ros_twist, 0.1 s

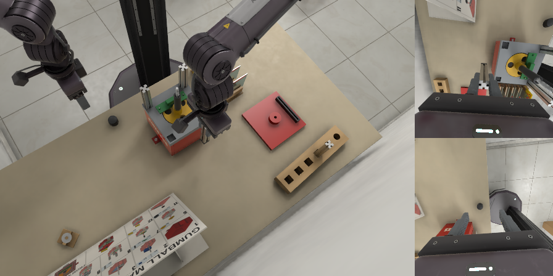R 357 -205 1001, 0 0 -100, -91 -42 -1, 70. L 514 115 1019, 0 0 -100, -90 -44 0, 19. Base. Camera 816 9 1783, -34 13 -93, 18 98 7

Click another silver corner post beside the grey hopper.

right_twist: {linear: {x: 0.000, y: 0.000, z: 0.000}, angular: {x: 0.00, y: 0.00, z: 0.00}}
right_gripper: {position: 0.070}
left_twist: {linear: {x: -0.061, y: -0.218, z: 0.036}, angular: {x: 0.00, y: 0.04, z: -0.04}}
left_gripper: {position: 0.000}
cmd_vel: {linear: {x: 0.000, y: 0.000}, angular: {z: 0.00}}
